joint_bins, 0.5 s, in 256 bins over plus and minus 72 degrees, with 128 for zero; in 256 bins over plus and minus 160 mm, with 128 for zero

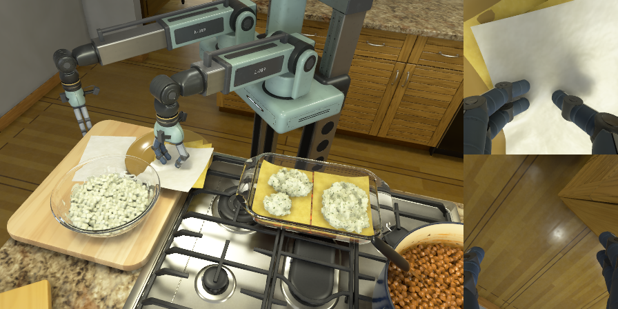R joints 0 86 214 0 -86 -90, 683 -170 896, 0 0 -100, 0 100 0, 126, tips 0 -75 146, 12 74 147, -12 74 147. L joints 10 94 44 0 -94 -70, 507 250 977, 0 0 -100, -50 87 0, 25, tips 0 22 146, 12 -20 146, -12 -20 147. Torso joints 677. Camera 767 990 1714, -40 -62 -67, -86 50 4

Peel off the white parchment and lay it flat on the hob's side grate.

128 128 128 128 128 128 255 128 128 128 128 128 128 128 128 128 137 136 147 134 117 97 51 128 128 128 128 128 128 128 128 128 128
